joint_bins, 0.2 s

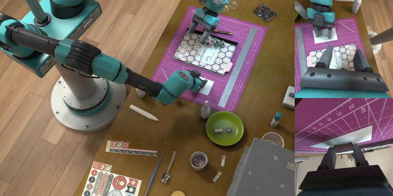R joints -9 78 59 -145 -38 81, 800 138 29, 11 66 -74, -98 17 0, 48. L joints 6 52 64 24 76 66, 719 251 170, -12 -70 -70, -98 18 -1, 58. Camera 1174 -530 1349, -35 32 -88, 81 58 -11

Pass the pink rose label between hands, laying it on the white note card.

128 128 128 128 128 128 170 128 128 128 128 128 128 157
